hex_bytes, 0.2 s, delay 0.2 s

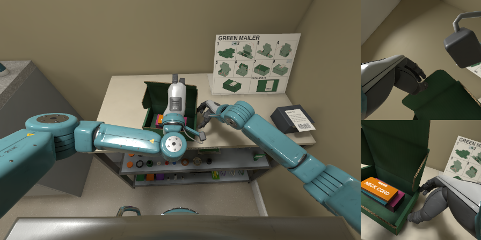R 87 533 393, -44 90 4, 7 -1 100, 70, tips 15 4 125, 21 89 126, 4 89 125. L -4 358 394, 0 44 90, 0 90 -44, 10, tips 15 -36 123, 22 -60 125, 4 -62 124. Base. Head 0 54. Camera 622, 0 81 58, 100 0 0

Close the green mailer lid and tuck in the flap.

80080080080080080040E80080080080080080080080080080168F8CD7F07FF803BD87FD80D806800800800800812803800800800800800
